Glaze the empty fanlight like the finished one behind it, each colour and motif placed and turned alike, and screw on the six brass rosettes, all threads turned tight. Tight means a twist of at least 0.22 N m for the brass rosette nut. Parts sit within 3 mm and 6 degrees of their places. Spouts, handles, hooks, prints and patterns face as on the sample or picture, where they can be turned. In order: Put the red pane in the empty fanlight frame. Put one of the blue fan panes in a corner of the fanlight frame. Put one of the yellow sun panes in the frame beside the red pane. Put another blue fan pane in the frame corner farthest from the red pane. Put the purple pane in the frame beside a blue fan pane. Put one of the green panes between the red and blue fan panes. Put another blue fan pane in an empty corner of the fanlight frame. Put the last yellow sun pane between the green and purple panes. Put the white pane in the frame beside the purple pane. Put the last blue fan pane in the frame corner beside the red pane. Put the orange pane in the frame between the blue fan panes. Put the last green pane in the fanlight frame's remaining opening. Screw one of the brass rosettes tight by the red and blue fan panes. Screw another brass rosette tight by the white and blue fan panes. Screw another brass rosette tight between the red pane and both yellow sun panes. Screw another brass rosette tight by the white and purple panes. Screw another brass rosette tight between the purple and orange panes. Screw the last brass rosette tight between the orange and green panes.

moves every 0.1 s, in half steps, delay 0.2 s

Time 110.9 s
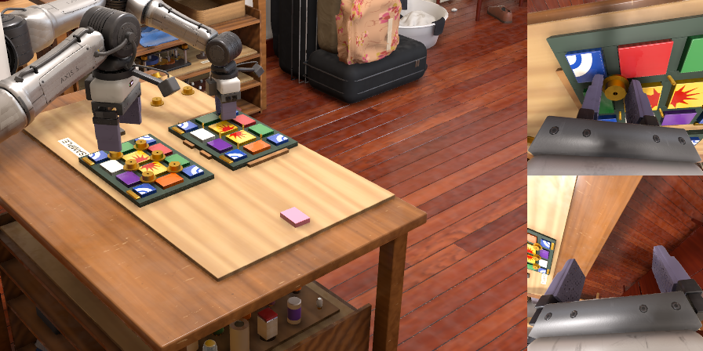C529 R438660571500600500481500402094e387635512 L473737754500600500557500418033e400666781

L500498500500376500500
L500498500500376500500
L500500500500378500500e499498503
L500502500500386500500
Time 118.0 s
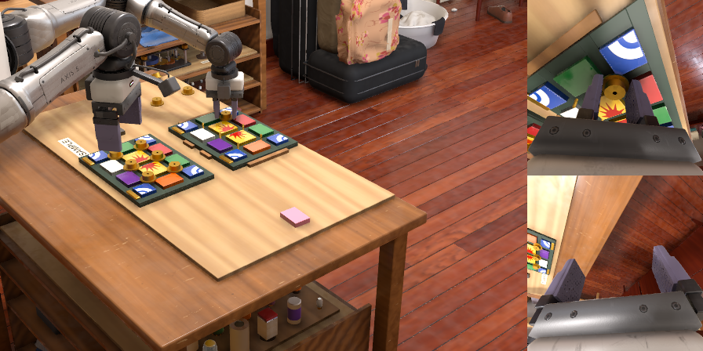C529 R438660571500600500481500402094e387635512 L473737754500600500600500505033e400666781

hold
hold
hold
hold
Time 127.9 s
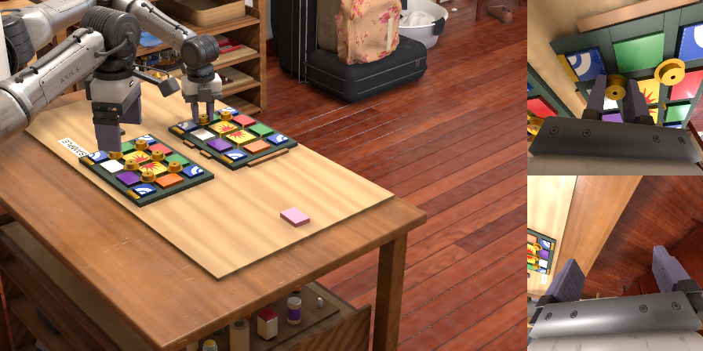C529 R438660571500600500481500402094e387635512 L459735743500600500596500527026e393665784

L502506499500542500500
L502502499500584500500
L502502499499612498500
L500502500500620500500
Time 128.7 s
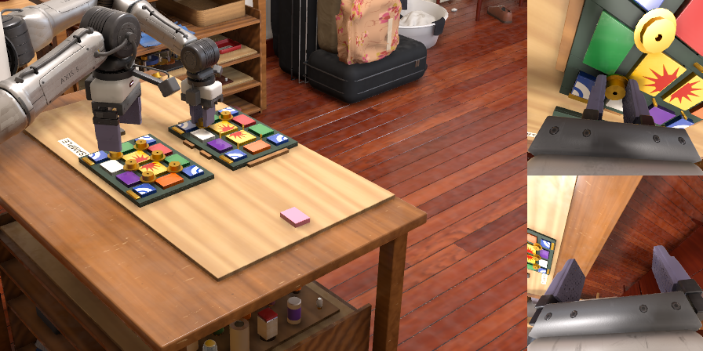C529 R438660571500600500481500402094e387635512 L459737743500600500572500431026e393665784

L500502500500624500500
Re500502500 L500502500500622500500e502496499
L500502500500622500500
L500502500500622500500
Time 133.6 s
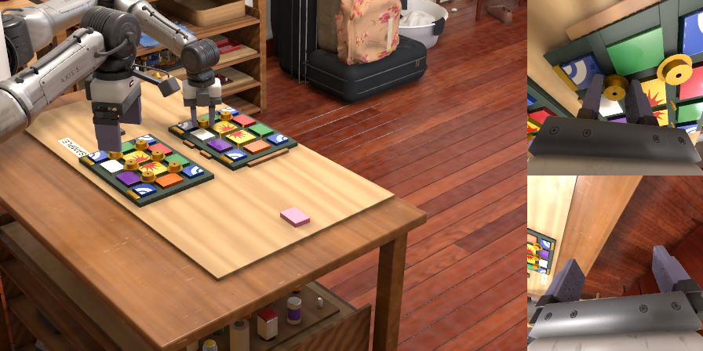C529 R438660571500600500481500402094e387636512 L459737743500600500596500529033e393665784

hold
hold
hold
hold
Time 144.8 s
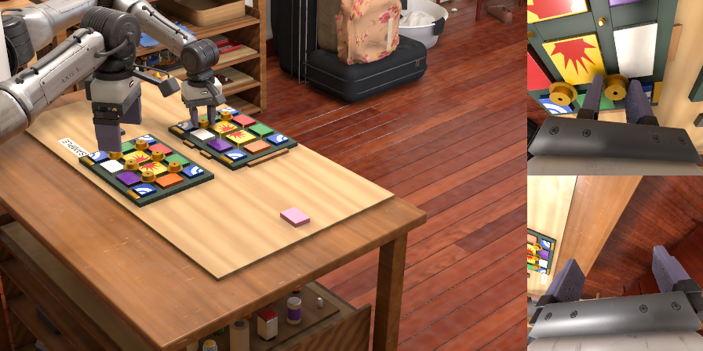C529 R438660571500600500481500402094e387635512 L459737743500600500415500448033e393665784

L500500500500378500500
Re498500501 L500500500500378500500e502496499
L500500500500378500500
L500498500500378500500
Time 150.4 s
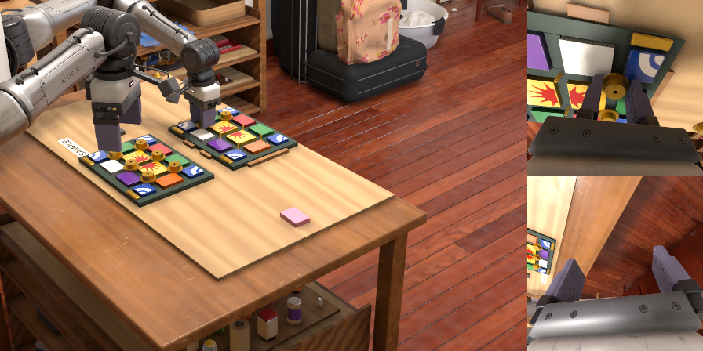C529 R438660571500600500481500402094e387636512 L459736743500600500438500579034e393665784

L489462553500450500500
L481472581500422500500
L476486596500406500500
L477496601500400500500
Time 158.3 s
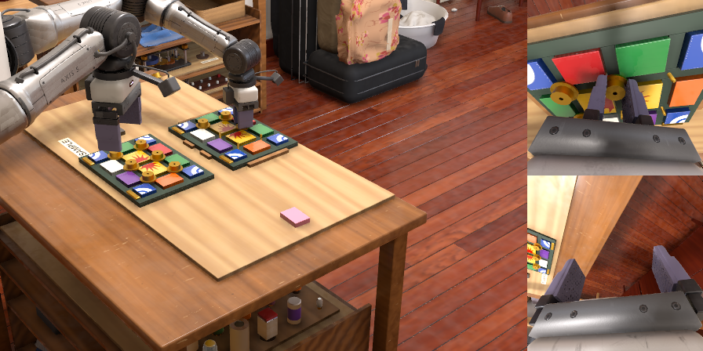C529 R438660571500600500481500402094e387635512 L485737740500600500500500400024e414663771

L498502501500620500500
L498502501500620500500e497500499
L498502501500620500500
L499502503500620500500
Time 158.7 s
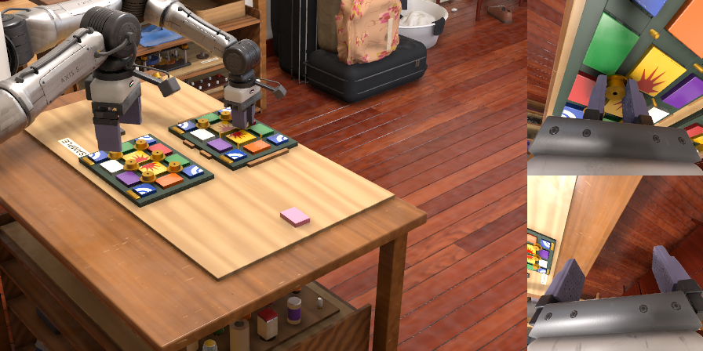C529 R438660571500600500481500402094e387636512 L485737740500600500424500435024e414663771

L499502503500620500500e500500500
L499502503500622500500
L499502503500620500500
L499502503500620500500e500504500
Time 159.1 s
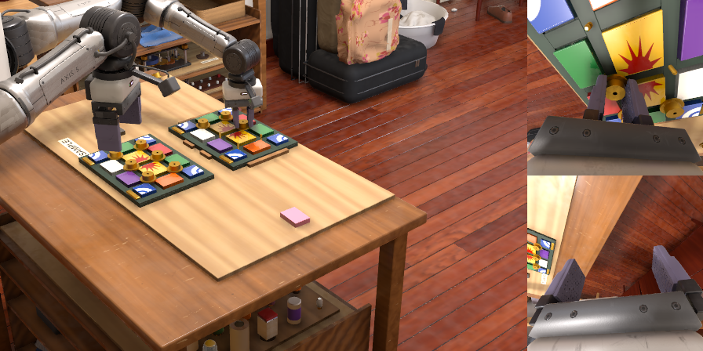C529 R438660571500600500481500402094e387635512 L485737740500600500401500516024e414663771

L499502503500620500500
L499502503500620500500
Re500502500 L499502503500618500500e500498500
L499502503500610500500
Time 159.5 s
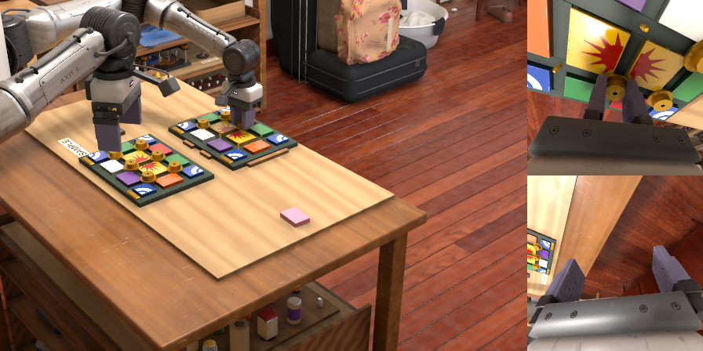C529 R438660571500600500481500402094e387635512 L484737740500600500439500579024e414664772

L501502502500592500510
L501502502500556500509
hold
hold
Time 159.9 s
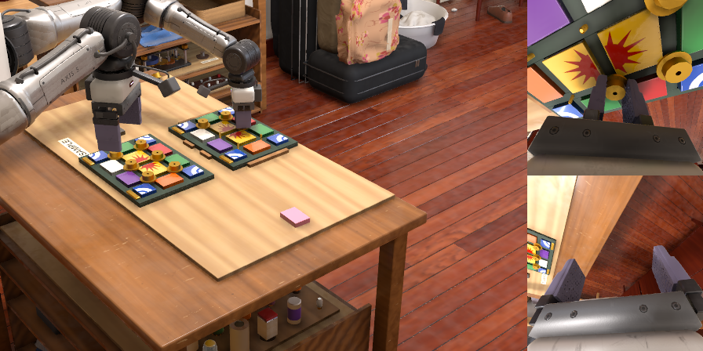C529 R438660571500600500481500402094e387636512 L484737740500600500498500600029e414664772

hold
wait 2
L500500500500456500500
L500500500500410500500e499496498
L500500500500384500500
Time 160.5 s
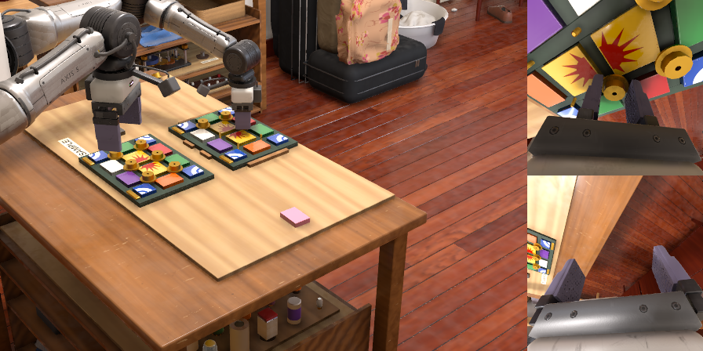C529 R438660571500600500481500402094e387636512 L485737740500600500497500600033e414665771

L500500500500378500500
Re500502500 L500500500500374500500e502496499
L500500500500374500500
L502500499500376500500
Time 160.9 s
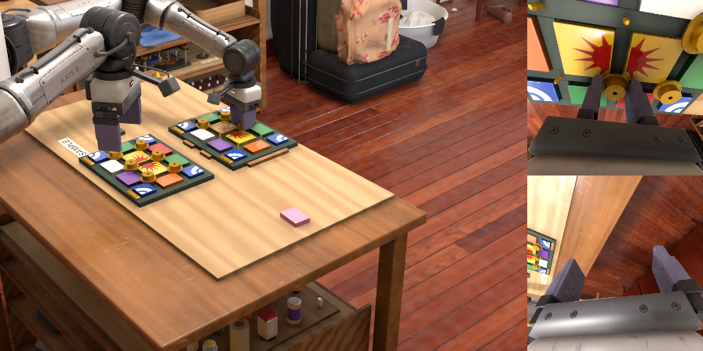C529 R438660571500600500481500402094e387636512 L485737740500600500424500565033e414664772

L498502501501376502500e501496497
L498500501501376502500
L500498500500376500500
L500500500500374500500e502500499
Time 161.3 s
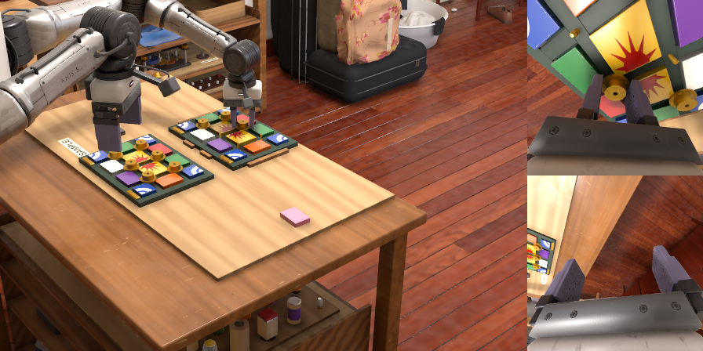C529 R438660571500600500481500402094e387636512 L484737740500600500402500481033e414663771

L500500500500374500500
L502500499500376500500
Re500502500 L500500500500374500500e502496499
L498500501500374500500
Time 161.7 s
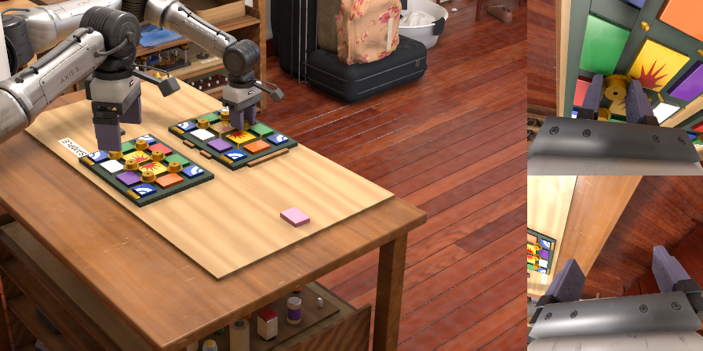C529 R438660571500600500481500402094e387636512 L485737740500600500464500407033e414664771

L500500500500374500500
Re500500500 L500500500500376500500e502496499
L500500500500376500500
L500500500500376500500
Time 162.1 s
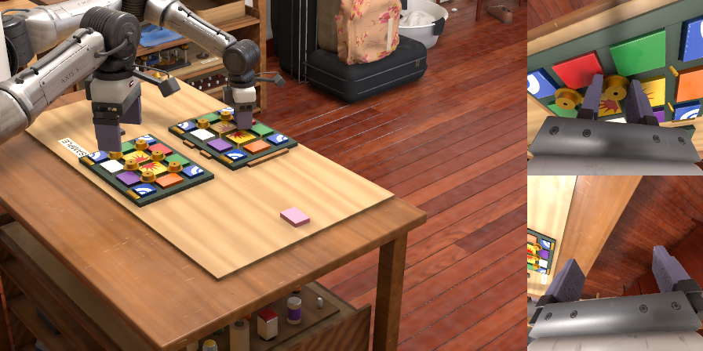C529 R438660571500600500481500402094e387636512 L485737740500600500541500409033e414663771

L500502500500374500500e503500498
L500500500500374500500
L500498500500378500500
L499500503500388500500e503498498
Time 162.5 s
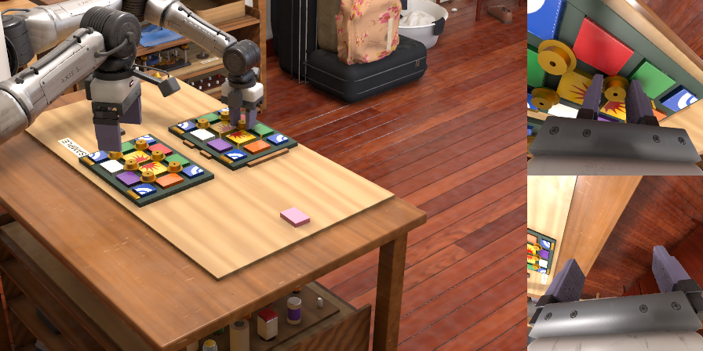C529 R438660571500600500481500402094e387636512 L485737740500600500597500475033e415662771

L500500500500404500483
L502500499500442500500
L500500500500478500500
hold
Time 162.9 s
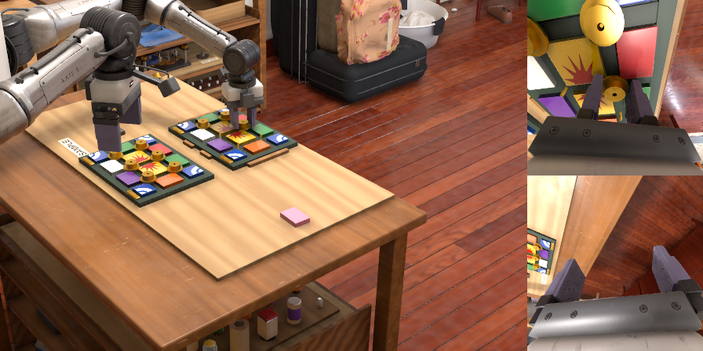C529 R438660571500600500481500402094e387636512 L485737740500600500588500547033e415662771

hold
hold
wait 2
L500500500500546500500
L500500500500590500500e502500499
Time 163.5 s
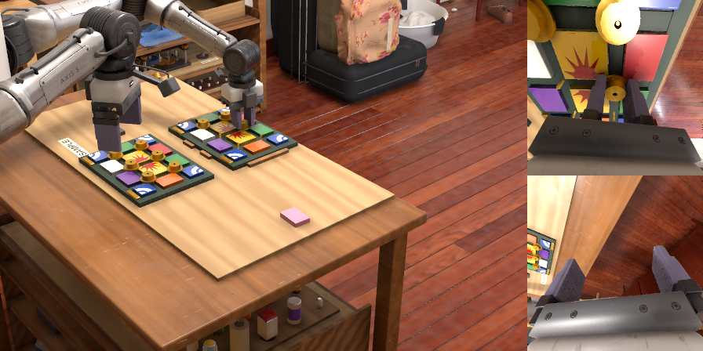C529 R438660571500600500481500402094e387636512 L484737740500600500586500551026e415662771

L500500500500616500500
L500500500500622500500
Re498500501 L500500500500624500500e500500500
L500500500500624500500
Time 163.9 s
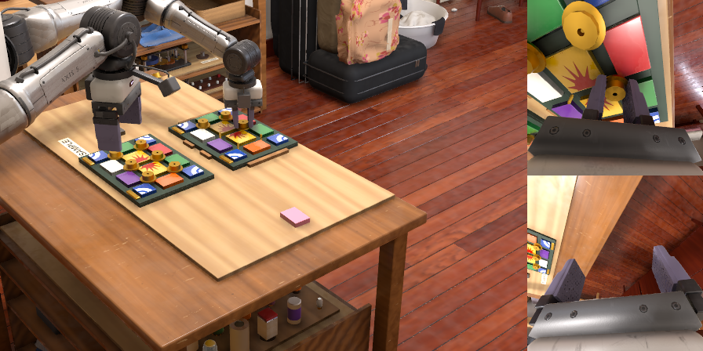C529 R438660571500600500481500402094e387635511 L485737740500600500598500479026e414663771

L500500500500626500500
L498500501500626500500e497502502
L498500501500624500500
L498500501500624500500e498500501
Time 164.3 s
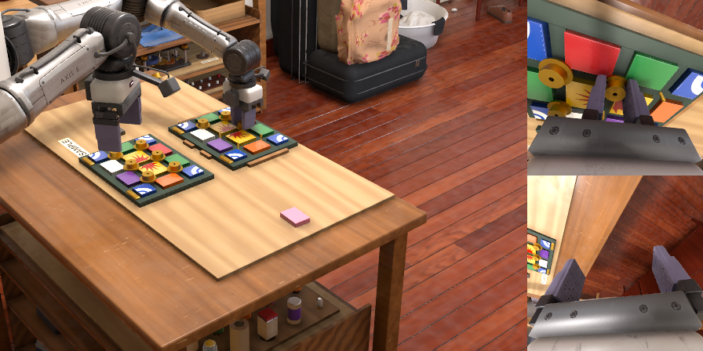C529 R438660571500600500481500402094e387635512 L485737740500600500554500416026e414663771

L498500501500626500500
L498500501500626500500e500500500
L498500501500626500500
L499500503500626500500
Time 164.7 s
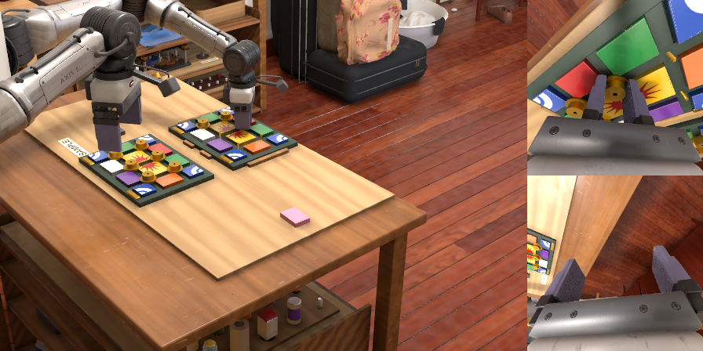C529 R438660571500600500481500402094e387635512 L485737740500600500468500405026e414663771

L499500503501624502500e499496498
L499500503501624502500
L499498503500624500500
L499498503500626500500
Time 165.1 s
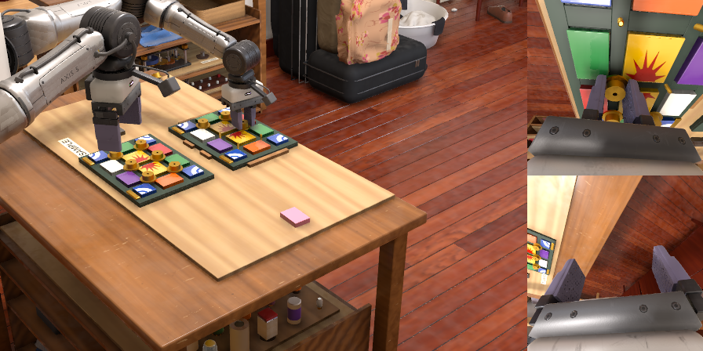C529 R438660571500600500481500402094e387635512 L485737740500600500406500466026e414663771

L499498503500626500500e499496498
L499498503500626500500
L501498502500626500500
L501498502500622500500
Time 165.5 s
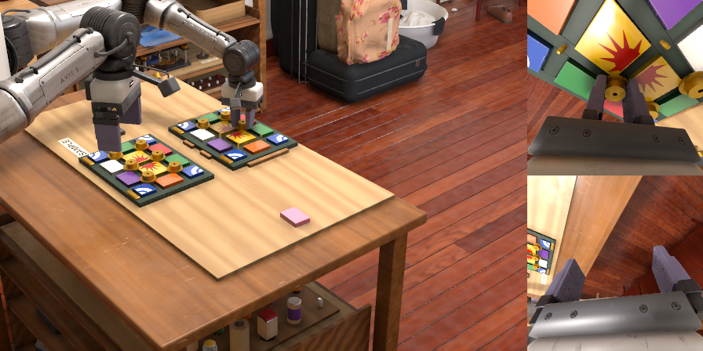C529 R438660571500600500481500402094e387635512 L484737740500600500422500562026e414664771

L501498502500612500500e499496498
L501498502500596500510
L501498502500558500508
L501498502500522500500
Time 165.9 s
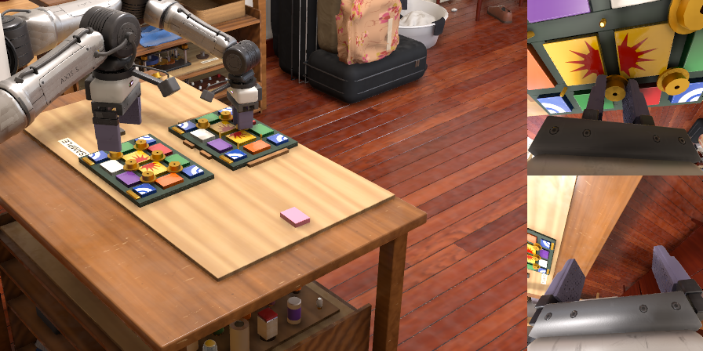C529 R438660571500600500481500402094e387635512 L484737740500600500482500598026e414664771

hold
hold
hold
hold
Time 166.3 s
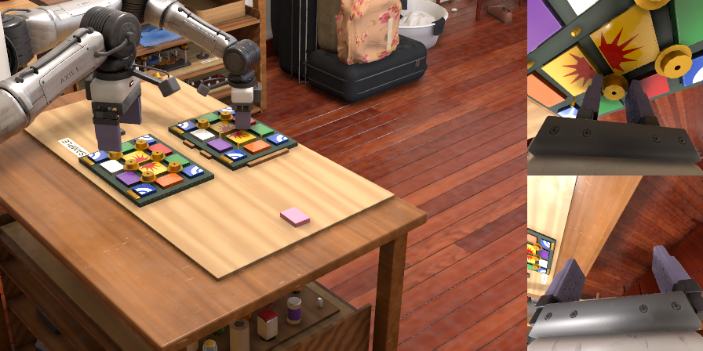C529 R438660571500600500481500402094e387635512 L485737740500600500500500600034e414664771

L500500500500454500500
L500500500500410500500
L500500500500384500500e499498498
L500500500500378500500
L500500500502376499500
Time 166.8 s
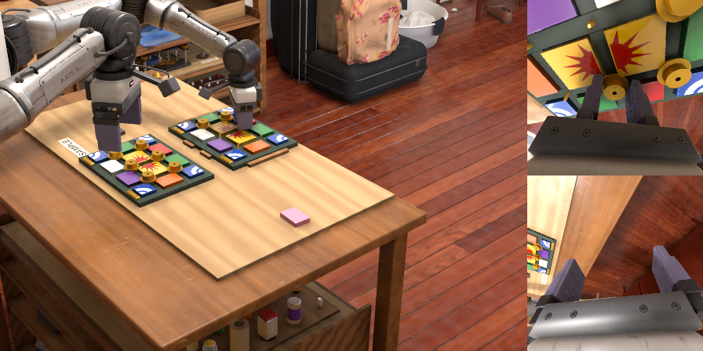C529 R438660571500600500481500402094e387635512 L485737740500600500460500591034e414664771

Re500502500 L500500500500376500500e502496499
L500500500500374500500
L500500500500374500500
L500502500500376500500e499496498
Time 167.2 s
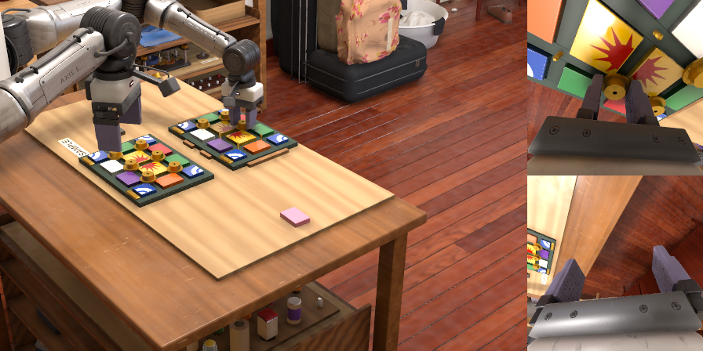C529 R438660571500600500481500402094e387635512 L485737740500600500403500526034e414664771

L500502500500376500500
L500498500500374500500
L498498501500374500500e500498500
L500500500500376500500
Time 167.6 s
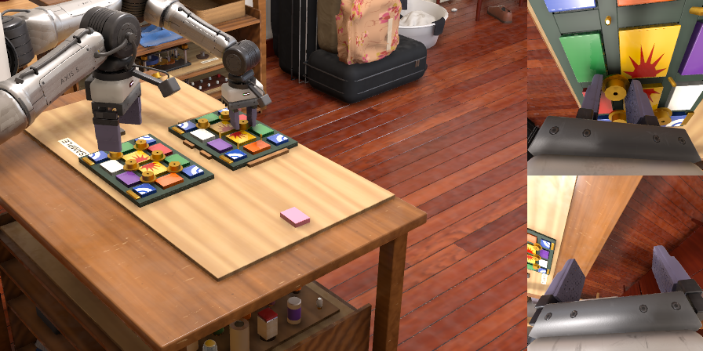C529 R438660571500600500481500402094e387636512 L485737740500600500420500441034e414664771

L502500499500376500500
L500502500500374500500e502498499
L500500500500374500500
L500500500500376500500e499492498
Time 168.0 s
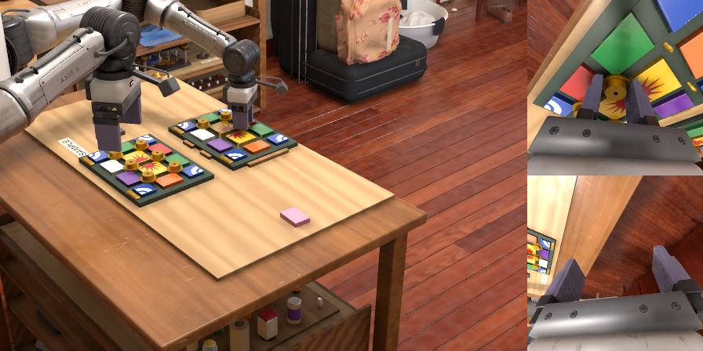C529 R438660571500600500481500402094e387635512 L485737740500600500497500400034e414663771

L500500500500376500500
L500498500500374500500
L500500500500374500500e502498499
L500502500500374500500
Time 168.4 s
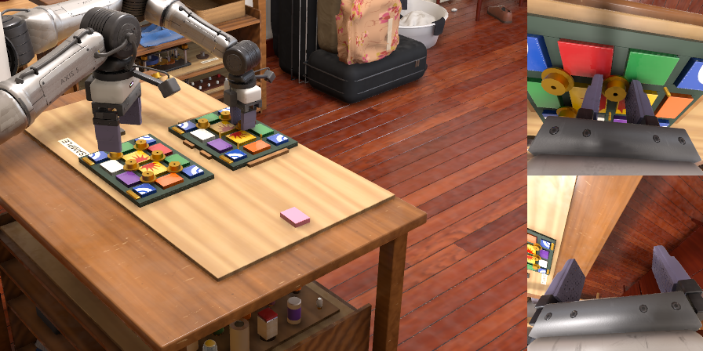C529 R438660571500600500481500402094e387636512 L485737740500600500576500435034e415663771

L500500500499378498500
Re500504500 L498500501500388500500e498496501
L498498501500404500482
L502498499500442500500
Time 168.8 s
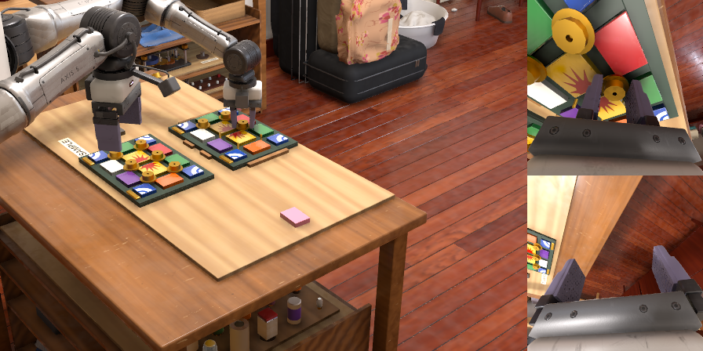C529 R438660571500600500481500402094e387635512 L485737740500600500598500518034e414662771

L502500499500478500500
hold
hold
hold
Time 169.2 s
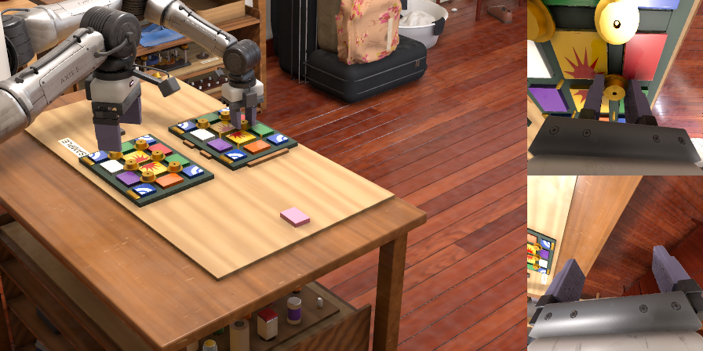C529 R438660571500600500481500402094e387635512 L485737740500600500586500551026e415662771

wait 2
L501500502500546500500
L501500502500592500500e502500499
L501500502500616500500
L500500500500622500500
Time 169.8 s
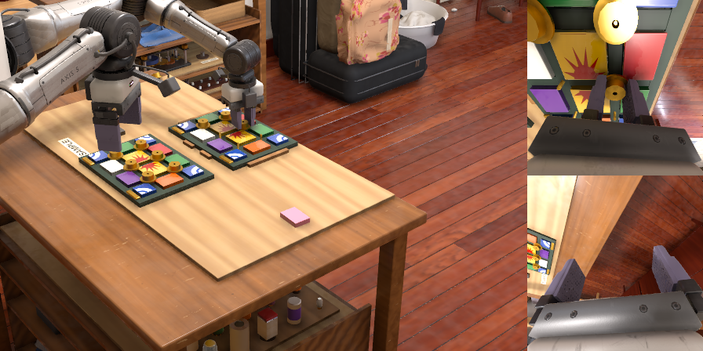C529 R438660571500600500481500402094e387635512 L485737740500600500595500531026e415662771

L500500500500624500500e500502500
L500500500500624500500
L500500500500624500500
L498500501500626500500e500502500
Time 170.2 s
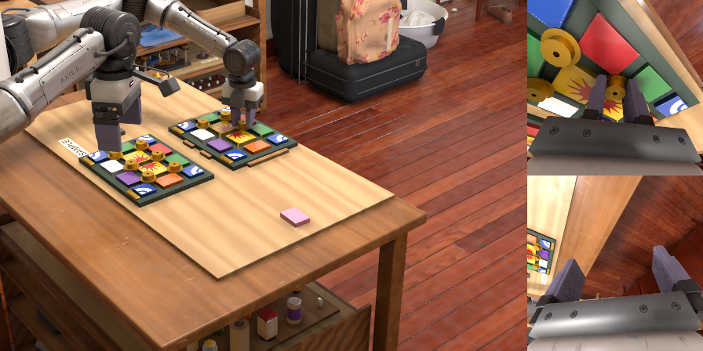C529 R438660571500600500481500402094e387635511 L485737740500600500585500448026e415663771

L498500501500626500500
L498500501500626500500
L498500501500624500500e501498497
L498500501500626500500
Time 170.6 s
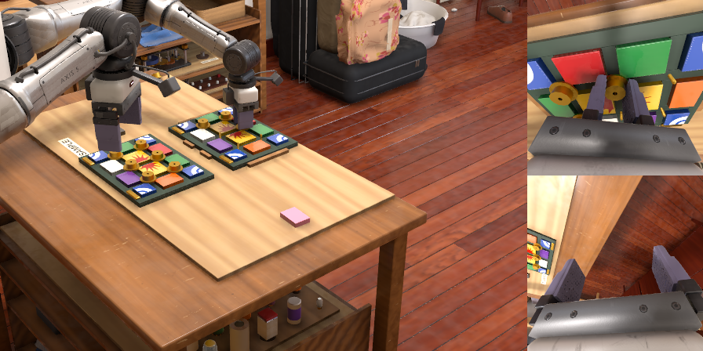C529 R438660571500600500481500402094e387635511 L485737740500600500512500401026e414663771

L499500503500626500500
L499500503501624502500
L499500503501624502500e501498497
L501500502500626500500
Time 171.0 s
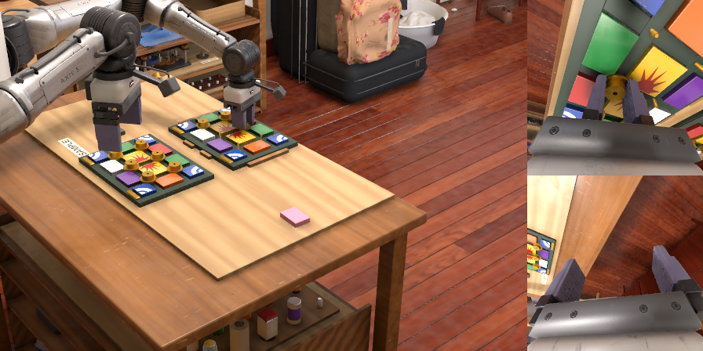C529 R438660571500600500481500402094e387635512 L485737740500600500430500429026e414664771

L500500500500626500500
L500500500500624500500e500500500
L500500500500624500500
L500500500500626500500
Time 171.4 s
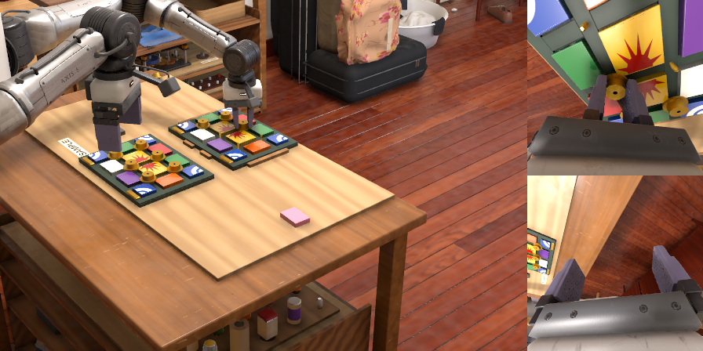C529 R438660571500600500481500402094e387636512 L485737740500600500401500510024e414664771

L500500500500626500500e499500498
L498500501500624500500
L498500501500612500500
L498500501500594500510
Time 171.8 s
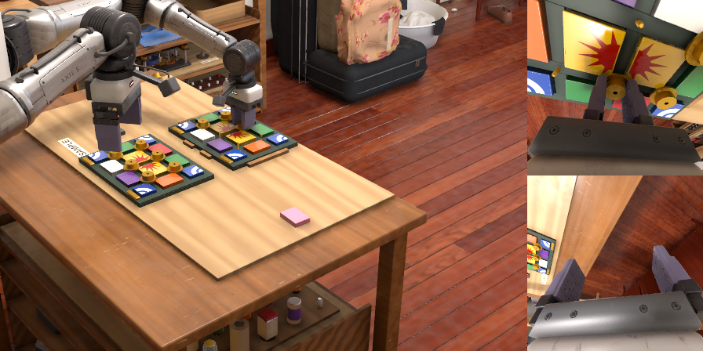C529 R438660571500600500481500402094e387636512 L485737740500600500446500584024e414664771

L498500501500558500509
hold
L498500501500504500500
hold
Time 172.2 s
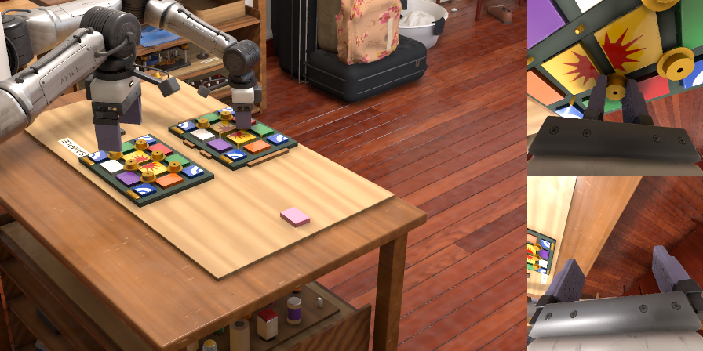C529 R438660571500600500481500402094e387635512 L485737740500600500499500600026e414665772

hold
hold
hold
hold
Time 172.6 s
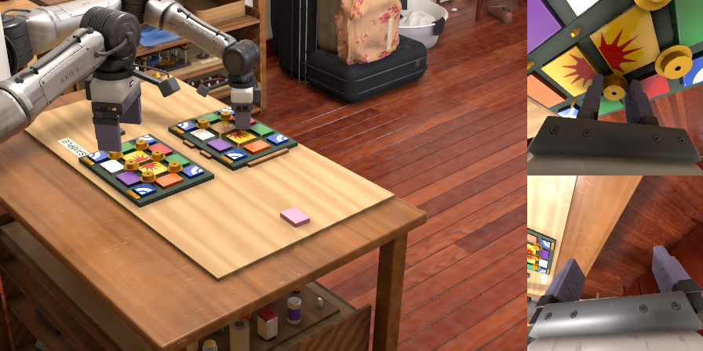C529 R438660571500600500481500402094e387635512 L485737740500600500500500600033e414665772

Re501500502 L500500500500458500500e503492498
L500500500500416500500
L500498500500392500500
L498500501500386500500
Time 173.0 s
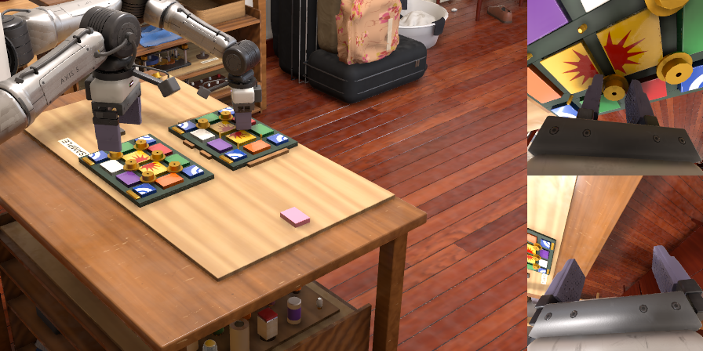C529 R438660571500600500481500402094e387636512 L485737740500600500471500596033e414664771

L500500500500384500500e501496497
L502500499500384500500
L502498499500384500500
L500500500500384500500e500500500
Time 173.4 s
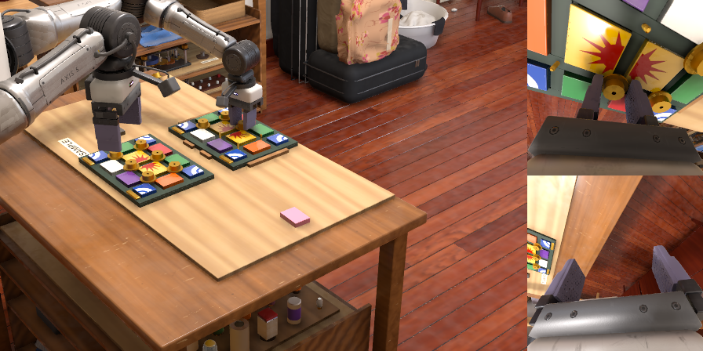C529 R438660571500600500481500402094e387636512 L485737740500600500406500534033e414664771

L498500501500384500500
L500500500500384500500e501494497
L500500500500384500500
L500500500500384500500
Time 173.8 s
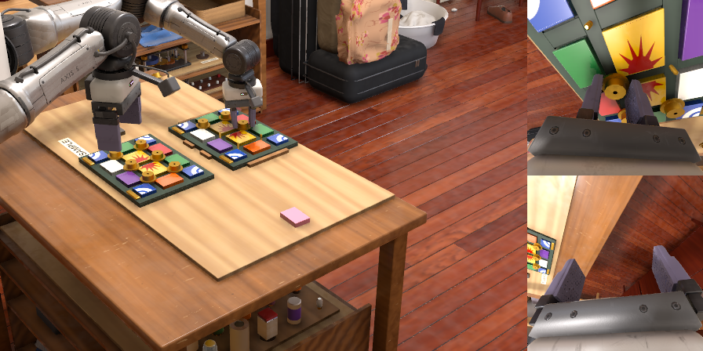C529 R438660571500600500481500402094e387636512 L485737740500600500411500453033e414664771

L498500501500384500500e502498499
L500500500500384500500
L502498499500384500500
L500502500500384500500e503498498
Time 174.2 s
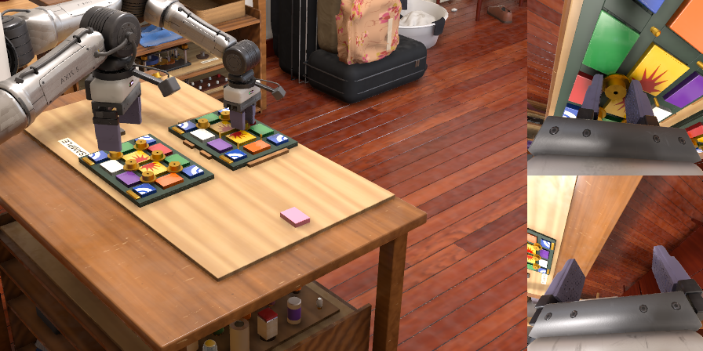C529 R438660571500600500481500402094e387635512 L485737740500600500465500406033e414663771

L500500500500384500500
L500500500500384500500
L500500500500384500500e497496499
L500500500500382500500
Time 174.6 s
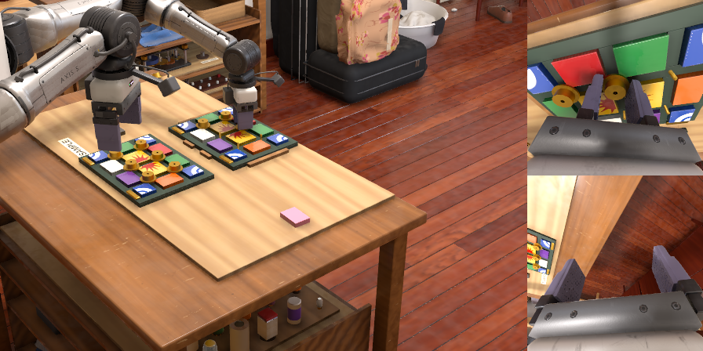C529 R438660571500600500481500402094e387635511 L485737740500600500555500417033e414663771

L500498500500384500500
L500500500500384500500e502498499
L500500500500384500500
L500500500500386500500
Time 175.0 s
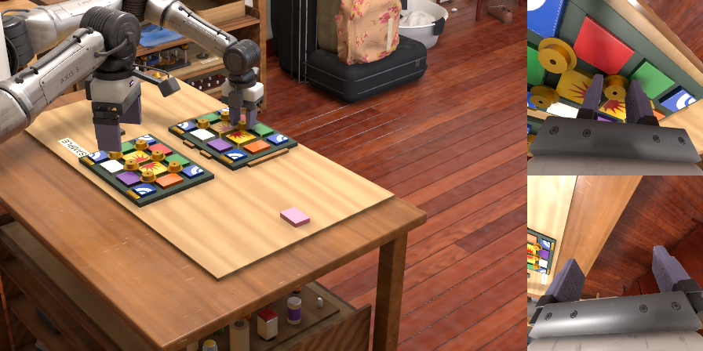C529 R438660571500600500481500402094e387635512 L485737740500600500597500475033e414663771

L499502503500396500500e502498499
L498500501502410499483
L500498500502446499500
L500500500500480500500
